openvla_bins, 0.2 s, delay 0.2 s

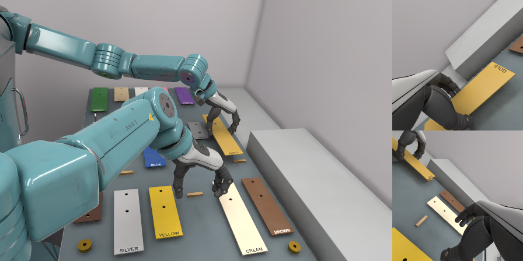R 4 125 576, -10 85 53, 97 -5 26, 64, tips 15 7 125, 21 87 126, 4 87 125. L 77 2 875, -10 85 52, -96 6 -28, 53, tips 16 -14 125, 21 -81 126, 4 -82 126. Base. Camera 512, 10 -85 -52

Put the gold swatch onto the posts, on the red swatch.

128 128 128 128 128 128 172 128 128 128 128 128 128 128 128 128 107 128 122 128 128 128 100 128 128 128 128 128 128 128 128 128 128 128 128
